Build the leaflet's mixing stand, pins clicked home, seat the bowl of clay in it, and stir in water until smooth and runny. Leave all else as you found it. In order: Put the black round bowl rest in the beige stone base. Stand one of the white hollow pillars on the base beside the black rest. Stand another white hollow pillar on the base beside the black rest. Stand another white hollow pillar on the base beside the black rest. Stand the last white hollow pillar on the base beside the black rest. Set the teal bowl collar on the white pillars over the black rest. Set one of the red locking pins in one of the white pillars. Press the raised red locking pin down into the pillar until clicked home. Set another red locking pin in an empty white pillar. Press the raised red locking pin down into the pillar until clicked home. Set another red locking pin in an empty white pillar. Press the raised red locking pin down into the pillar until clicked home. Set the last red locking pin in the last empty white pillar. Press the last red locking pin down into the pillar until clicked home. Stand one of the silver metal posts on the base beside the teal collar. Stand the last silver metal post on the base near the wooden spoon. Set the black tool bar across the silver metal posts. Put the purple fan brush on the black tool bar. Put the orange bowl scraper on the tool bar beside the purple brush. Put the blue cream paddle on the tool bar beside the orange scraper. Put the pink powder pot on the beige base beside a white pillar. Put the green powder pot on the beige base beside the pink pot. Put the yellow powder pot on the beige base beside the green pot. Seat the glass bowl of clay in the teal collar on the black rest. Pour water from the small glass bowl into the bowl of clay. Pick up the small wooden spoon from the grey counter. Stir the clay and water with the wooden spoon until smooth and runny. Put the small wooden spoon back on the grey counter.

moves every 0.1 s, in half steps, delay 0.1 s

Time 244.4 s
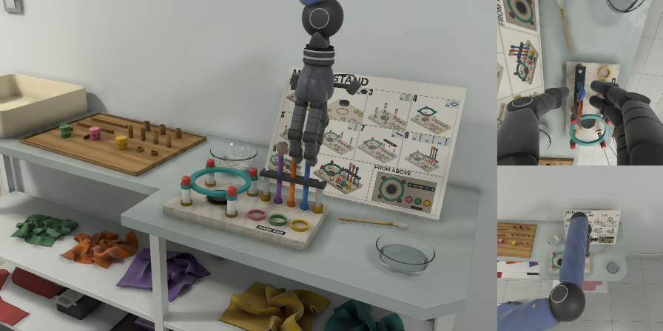C524 R534592486499600496459496409037t500470676i515528678m485529678e474470404

R496476500
R495456503
R484440512
R465440525
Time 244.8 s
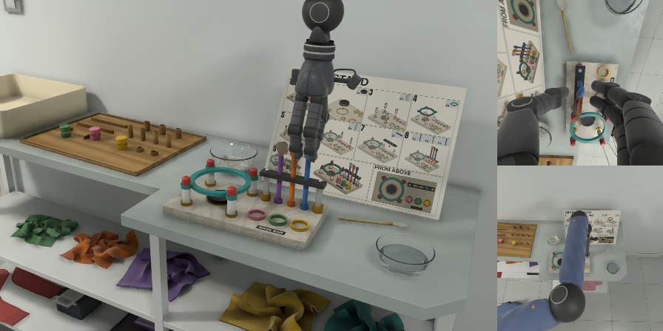C524 R534587486499600497459497409037t500469676i515529678m485529678e473467403

R433462547
R409488565e499492527
R396502575e499492536
R392504577
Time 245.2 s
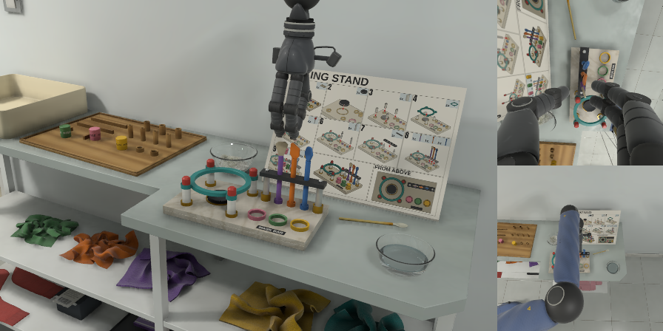C524 R520581496500600496459497409037t500469676i515529678m485529678e472463407

R391504578501498502500
R392502575
R392502577e500502551
R392506575e498502558
